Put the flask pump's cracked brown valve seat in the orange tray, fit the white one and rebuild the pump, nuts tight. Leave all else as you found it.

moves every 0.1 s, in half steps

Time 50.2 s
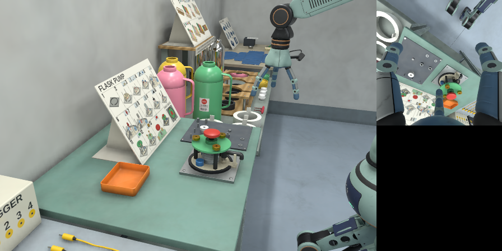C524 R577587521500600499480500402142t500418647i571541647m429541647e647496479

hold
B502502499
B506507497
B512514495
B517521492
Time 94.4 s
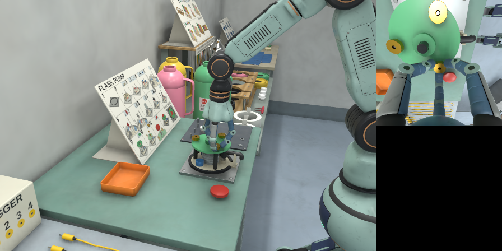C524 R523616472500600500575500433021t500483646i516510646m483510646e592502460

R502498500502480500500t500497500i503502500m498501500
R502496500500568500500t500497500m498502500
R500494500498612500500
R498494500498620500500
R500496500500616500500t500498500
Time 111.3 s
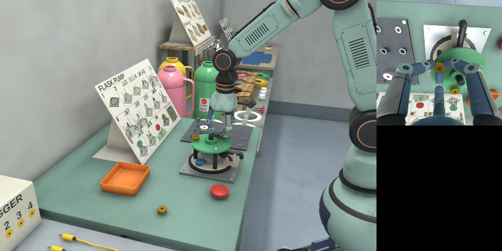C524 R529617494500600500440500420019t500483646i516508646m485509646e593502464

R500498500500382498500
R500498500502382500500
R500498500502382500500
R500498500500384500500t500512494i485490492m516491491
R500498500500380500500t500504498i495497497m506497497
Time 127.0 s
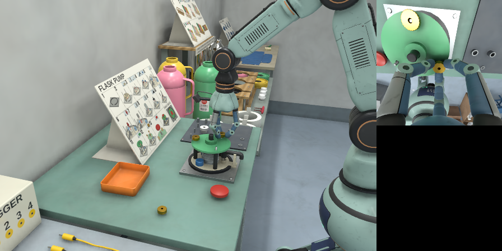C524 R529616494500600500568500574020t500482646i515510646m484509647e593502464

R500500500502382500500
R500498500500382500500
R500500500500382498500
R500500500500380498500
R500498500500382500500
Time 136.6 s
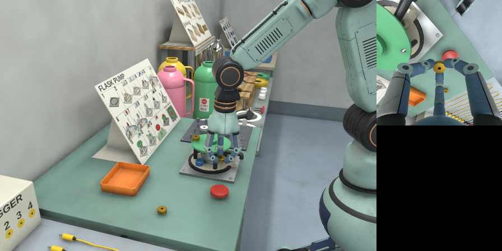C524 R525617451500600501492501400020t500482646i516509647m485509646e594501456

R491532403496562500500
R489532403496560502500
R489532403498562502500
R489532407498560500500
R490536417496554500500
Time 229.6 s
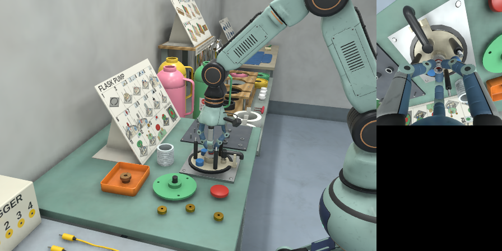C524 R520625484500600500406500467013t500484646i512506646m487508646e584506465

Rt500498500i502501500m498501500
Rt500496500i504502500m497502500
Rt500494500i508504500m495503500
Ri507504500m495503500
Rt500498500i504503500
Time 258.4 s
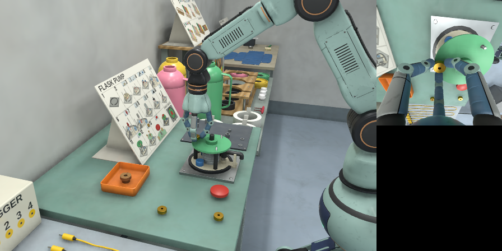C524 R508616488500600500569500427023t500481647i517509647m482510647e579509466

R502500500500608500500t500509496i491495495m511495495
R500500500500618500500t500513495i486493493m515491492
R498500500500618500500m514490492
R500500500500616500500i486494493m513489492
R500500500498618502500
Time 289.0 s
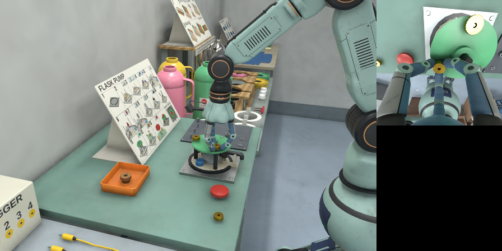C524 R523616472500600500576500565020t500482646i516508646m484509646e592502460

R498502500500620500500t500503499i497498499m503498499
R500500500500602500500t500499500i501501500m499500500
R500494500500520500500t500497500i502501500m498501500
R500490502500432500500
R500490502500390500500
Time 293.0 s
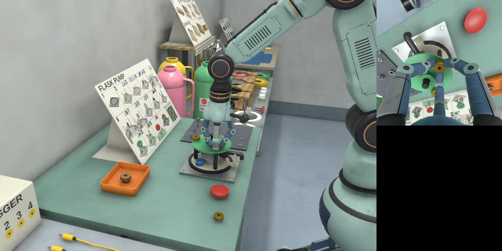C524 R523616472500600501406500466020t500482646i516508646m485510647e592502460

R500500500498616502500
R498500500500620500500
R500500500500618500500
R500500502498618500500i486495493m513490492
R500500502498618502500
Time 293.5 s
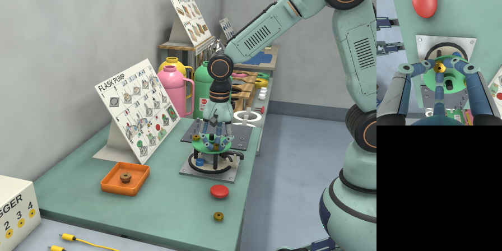C524 R523616472500600500436501577020t500482646i516508646m485509646e592502460

R500500500500620502500
R500500500500618500500
R500500500500616500500
R500500500500618500500
R500500500500618502500
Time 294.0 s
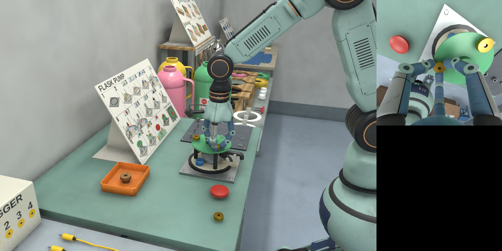C524 R523616472500600500530500595020t500482646i516509646m484509646e592502460

R500500500500620502500
R502500500500616500500t500508496i489496495m510492494
R502500500500616500500t500503499i496499499m504497499
R500500500500610500500t500499500i501501500m499501500
R500500500500568500500t500497500i503502500m497502500
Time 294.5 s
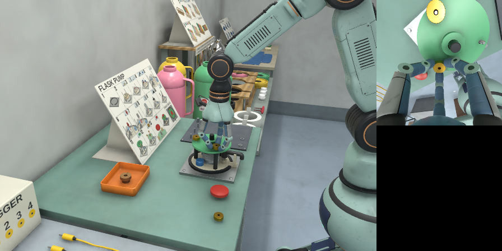C524 R523616472500600500599500511023t500481647i517509647m483511647e592502460

R500500500500524500500t500497500i503502500
hold
Rt500498500
R500500500500492500500m499500500
R500498500500450500500
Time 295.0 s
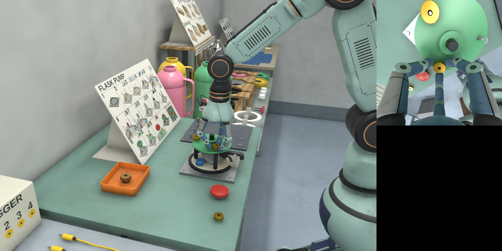C524 R523616472500600500599500513029t500478647i520511647m481511647e592502460

R500494500500406500500
R500492500500386500500
R500494500500382500500
R500496500500382500500i501500500
R500496500500380500500
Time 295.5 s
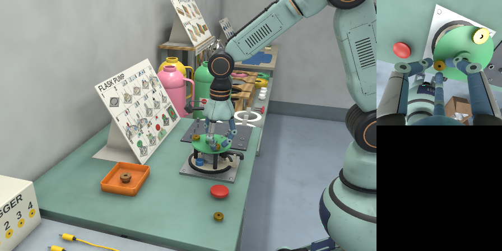C524 R523615472500600500545500589029t500477647i519511647m480511647e593501460

R500498500500382500500
R500500500502382498500
R500500500502384498500
R500500500500382500500
R500500500500382500500
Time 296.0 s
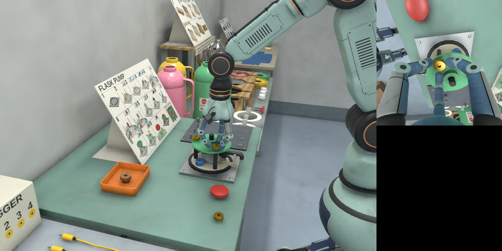C524 R523614472500600500432500573029t500477647i520511647m480511647e593501459

R500500500500384498500
R500500500500382498500
R500500500500382500500
R500500500500382500500
R500500500500382500500
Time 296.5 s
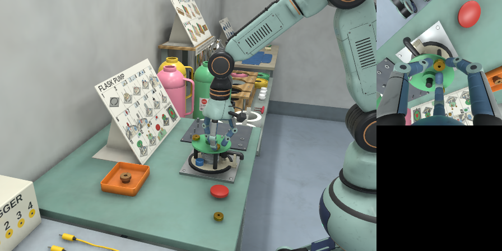C524 R523614472500600500404500471029t500477647i520511647m480511647e593501460

R500500500502382500500
R500500500502382500500
R500500500500382498500
R500500500500382498500
R500502500502380500500
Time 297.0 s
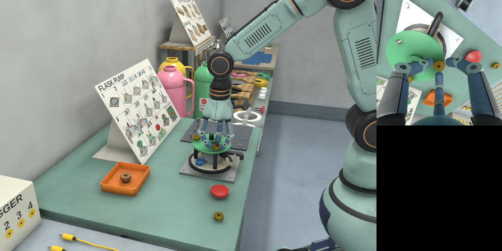C524 R523614472500600500484500401029t500477647i520511647m480511647e593501460

R500504500502382500500
R500504500500382500500
R500506500500382500500t500505500i495498500m504498500
R500506500500384500500
R500506500502400500500t500505500i495497500m505497500
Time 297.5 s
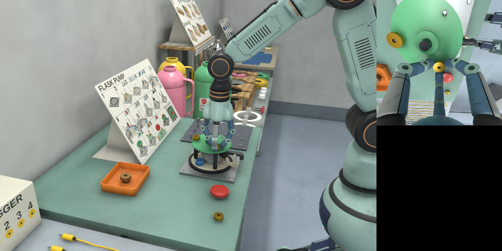C524 R523616472500600500574500433024t500480647i517510647m483510647e592502460

R500504500500480500500t500499500i495497500m505497500
R500502500500570500500t500504499i496497498m505498498
R500502500500612500500t500508496i491495495m509495495
R500502500500618500500t500513495i486493492m513491492
R500500500500618500500t500512494
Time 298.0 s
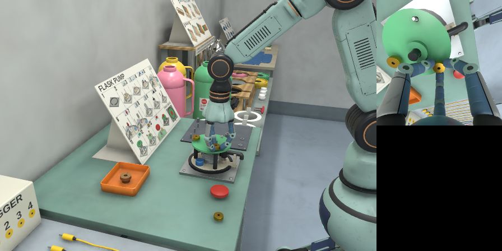C524 R523616472500600500523500403020t500482647i515508646m485510647e592502460

R500500500500618500500t500511495m512490493
R500500500498618502500i486494493
R500500500498618502500m512490492
R500500500500618500500
R500500500500618500500
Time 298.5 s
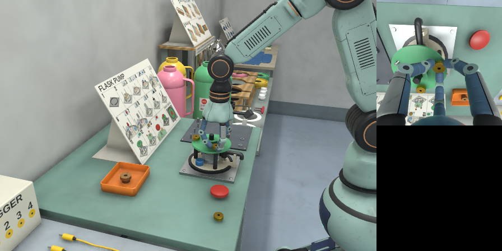C524 R523616472500600500430500429020t500482646i515509646m485510646e592502460

R500500500498618500500
R500500500498620500500
R500500500500620500500
R500500500500618500500
R502500500500618502500i486494493m512489493
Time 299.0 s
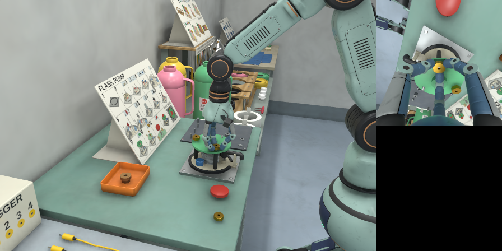C524 R523616472500600500409500541020t500482646i515509646m485510646e592502460

R502500500500618502500
R500498500500618500500
R500500500498618500500
R500500500500618502500
R500498500500618502500
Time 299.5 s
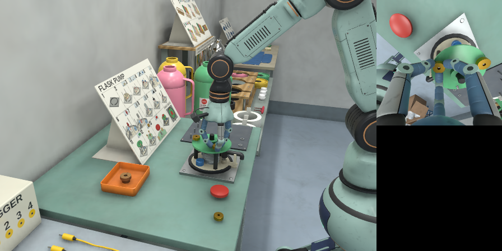C524 R523616472500600500486500599020t500482646i514509646m484509646e592502460

R500500500500618500500
R500500500500618500500
R500500500500618500500
R500500500500620502500t500508497i490495495m510492495
R500500500500618502500t500503499i497498498m503497498
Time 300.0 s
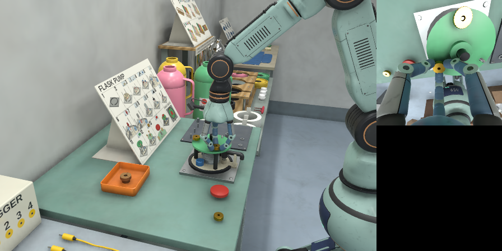C524 R523616472500600500583500556020t500482646i514509646m484509647e592502460

R500498498500602500500t500499500i501501500m499500500
R500496498500518500500t500497500i503502500m497501500
R500494500500430500500t500496500m497501500
R500494500500390500500
R500494500500384500500t500499500
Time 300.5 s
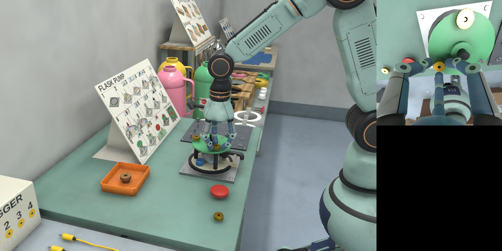C524 R523615472500600500573500569027t500477647i517511646m481511647e592502460

R500494500500382500500i502501500
R500496502500382500500
R500500500502382500500i502500500
R500500500502382498500
R500500500500380498500t500499500
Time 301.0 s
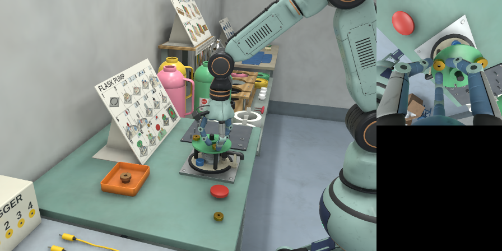C524 R523615472500600500481500598029t500478647i520512647m480511647e593501459

R500500500500382500500
R500500500500384500500
R500500500500382498500
R500500500500380498500
R500500500500382500500
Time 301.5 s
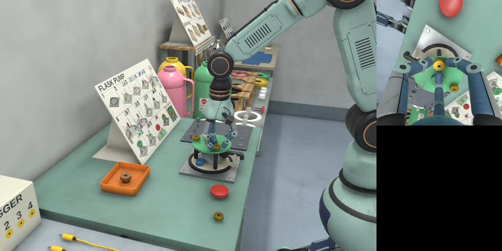C524 R523615472500600500403500526029t500477647i520511647m480511647e593502460

R500500500500382500500m500501500
R500500500502382500500
R500500500502382500500
R500500500500382498500
R500500500500382498500
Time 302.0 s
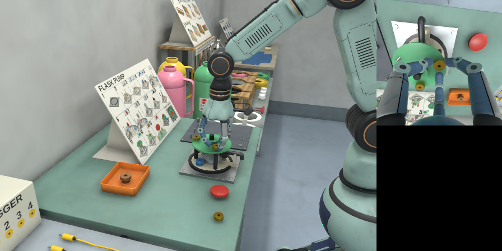C524 R523614472500600500435500424030t500477647i520511647m480512647e593502460

R500500500500384500500
R500502500500382500500
R500504500502382500500
R500506500502382500500
R500506500500382500500t500505500i496498500m504497500
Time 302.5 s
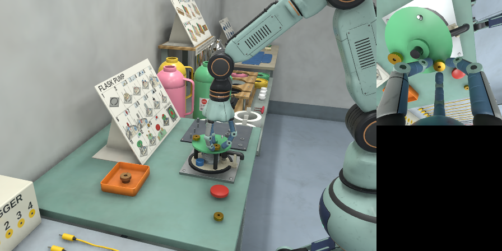C524 R523615472500600500549500413029t500477647i520511647m481512647e593502460

R500506500500384500500
R500506500500390500500t500505500i496498500m504497500
R500504500500430500500t500505500i498499500m501500500
R500500500500476500500t500504498i495496497m506498497
Rt500508496i490493494m512495494
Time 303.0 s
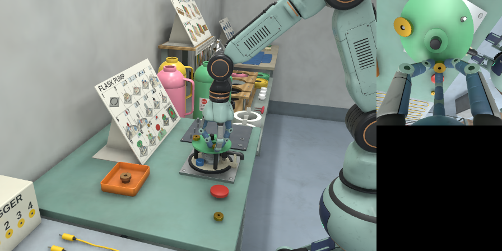C524 R523616472500600500591500459022t500482647i517510647m483509647e592502460

Rt500511494i486491492m516492492
R500500500500508500500
R500500500500550500500t500510495m514493493
R500498500500594500500
R500498500500614500500
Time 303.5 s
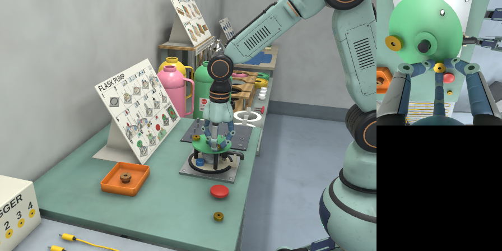C524 R523616472500600500563500422020t500482646i516509646m484509646e592502460

R500500500500618500500
R500500500500618500500
R500498500500616500500
R500498500500618500500
R500500500500620500500
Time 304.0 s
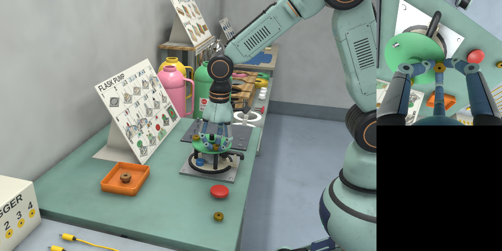C524 R523616472500600500468500405020t500482646i517509646m484509646e592502460

R500500500500618502500i486494493m513492493
R500498500500620502500
R500498500498620500500
R498500500498618500500
R498500500500616502500
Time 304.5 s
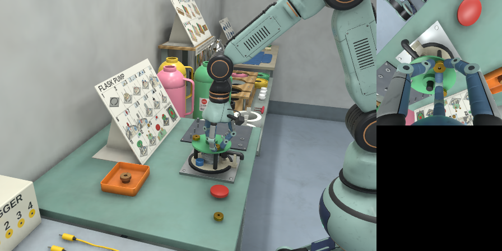C524 R523617472500600500400500498020t500482646i516509646m484509646e592502460

R500498500500618502500
R500498500500620500500
R500500500498620500500
R500500500498618502500
R500498500500620502500
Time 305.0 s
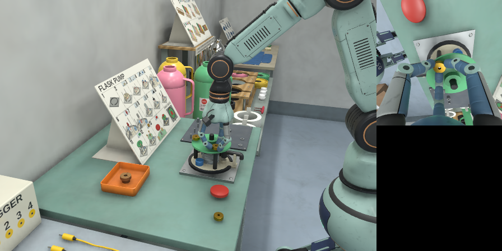C524 R523617472500600500454500589020t500482646i516510646m484509646e592502460

R500498500500620500500
R500500500500618500500
R502500500500618500500
R502500500500618502500
R500498500500618502500
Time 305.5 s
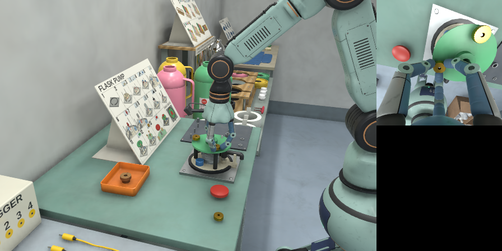C524 R523617472500600500559500580020t500482646i516510646m484509646e592502460

R500498500498618500500t500508497i490495495m511495495
R500500500498620500500t500503499i496498499m504498499
R500500500500600500500t500499500i501501500m499500500
R500496500502518500500t500497500i503502500m497501500
R500494500502432500500
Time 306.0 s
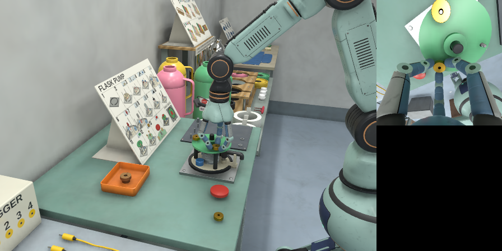C524 R523616472500600500597500524024t500480647i518510646m482510647e592502460

R500492500500390500500
R500494500500380500500t500498500m499501500
R500496500500382500500m499501500
R500498500500384498500
R500498500500382498500
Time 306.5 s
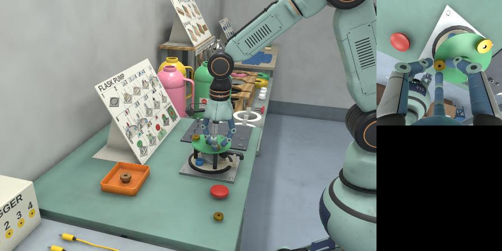C524 R523615472500600500525500597028t500478647i519511646m481511647e593502460

R500500500500382500500
R500500500500382500500
R500500500500382500500
R500500500500384500500
R500500502500382500500
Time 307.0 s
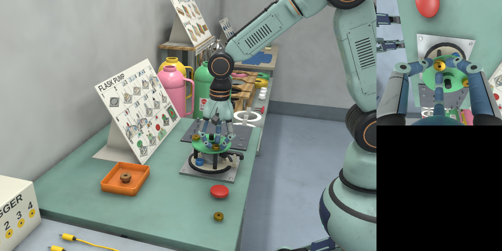C524 R523615472500600500417500556029t500478647i519511646m480511647e593502460

R500500500502384500500
R500500500502382498500
R500500500500382498500m499501500
R500500500500382500500
R500500500500382500500
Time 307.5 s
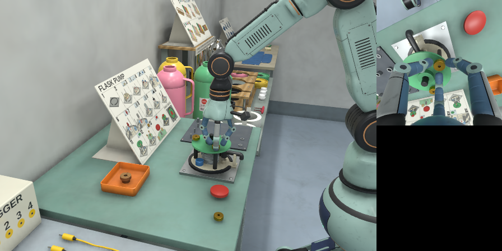C524 R523615472500600500413500451029t500478647i519511646m480511647e593501460

R500500500502382500500
R500500500502382500500
R500500500500382498500
R500502500500380498500
R500504500500384500500
